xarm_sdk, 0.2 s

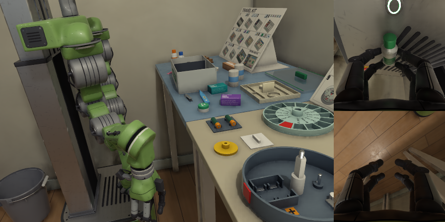R 224 -550 597, 1 0 -100, 54 84 1, 24, tips 18 -20 147, 18 20 147, -18 20 147, -18 -19 146. L 110 -45 278, -21 46 -86, -91 -41 0, 30, tips 18 22 147, 18 -23 147, -18 -22 146, -18 22 146. Base. Camera 246 -1069 1147, 10 91 -41, 98 -16 -11
right.set_servo_cartesian([223.8, -549.9, 597.4, 179.7, 0.2, 147.0])
right.set_gripper_position(164)
right.move_thumb(18.4, -20.2, 146.7)
right.move_index(18.4, 20.0, 146.6)
right.move_middle(-18.4, 20.0, 146.6)
right.move_ring(-18.4, -19.3, 146.4)
left.set_servo_cartesian([110.1, -45.1, 278.3, -179.9, 30.2, -65.7])
left.set_gripper_position(201)
left.move_thumb(18.4, 22.4, 146.8)
left.move_index(18.4, -23.4, 147.1)
left.move_middle(-18.4, -21.5, 146.3)
left.move_ring(-18.4, 21.6, 146.2)
base.move(0.0, 0.0, 0.0)

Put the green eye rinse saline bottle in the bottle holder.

right.set_servo_cartesian([223.9, -549.9, 597.4, 179.7, 0.1, 147.0])
right.set_gripper_position(166)
right.move_thumb(18.4, -20.7, 146.2)
right.move_index(18.4, 20.3, 146.7)
right.move_middle(-18.4, 20.3, 146.7)
right.move_ring(-18.4, -19.6, 146.5)
left.set_servo_cartesian([110.0, -45.0, 278.2, -179.9, 30.2, -65.7])
left.set_gripper_position(79)
left.move_thumb(18.4, 2.1, 138.3)
left.move_index(18.4, 6.4, 134.0)
left.move_middle(-18.4, 5.6, 134.2)
left.move_ring(-18.4, -5.5, 134.1)
base.move(0.2, -0.1, 0.0)
